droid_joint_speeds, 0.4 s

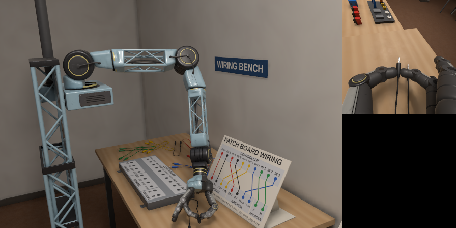R joints 13 87 -28 98 -62 20 -113, 381 -512 52, -41 -61 -68, -89 43 15, 5, tips 0 -16 158, 30 98 175, 0 12 159, -30 98 175. Torso joints 823. Base. Camera -149 -1488 765, 39 89 -24, 91 -41 -5

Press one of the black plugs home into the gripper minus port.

[-0.05, -0.20, -0.06, 0.22, -0.05, -0.09, 0.00, 1.00, 0.000, 0.010, -0.005, 0.000, -0.007, 0.002, 0.000, -0.012, -0.007, 0.000, -0.009, 0.001, 0.001, 0.000, 0.000, 0.000]
